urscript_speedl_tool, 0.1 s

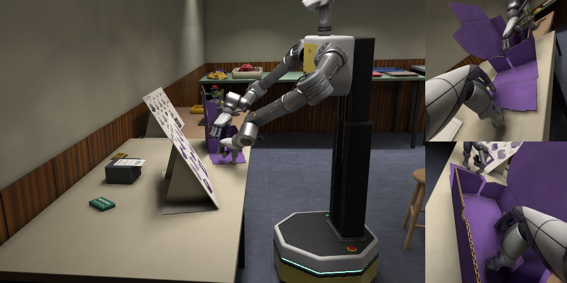R 36 587 2048, -1 100 0, -64 -1 -77, 76, tips 11 5 134, 25 97 135, 7 97 135, -11 97 131. L 49 589 1741, -16 94 29, 58 33 -75, 23, tips 15 -23 124, 17 -76 123, 6 -47 80, -10 -44 71. Base. Camera 1385, -1 28 96, 100 3 0

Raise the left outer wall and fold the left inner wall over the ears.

speedl(in_tool([0.000, 0.000, 0.000, 0.00, 0.00, 0.00]), a=5) # right
rq_move(76) # right
set_thumb([0.000, 0.000, 0.000]) # right
set_index([0.000, 0.000, 0.000]) # right
set_middle([0.000, 0.000, 0.000]) # right
set_ring([0.000, 0.000, 0.000]) # right
speedl(in_tool([0.006, -0.012, -0.034, 0.14, 0.00, 0.00]), a=5) # left
rq_move(205) # left
set_thumb([0.005, -0.011, -0.008]) # left
set_index([0.000, 0.000, 0.000]) # left
set_middle([0.000, 0.000, 0.000]) # left
set_ring([0.000, 0.000, 0.000]) # left
set_base([0.000, 0.000, 0.00])
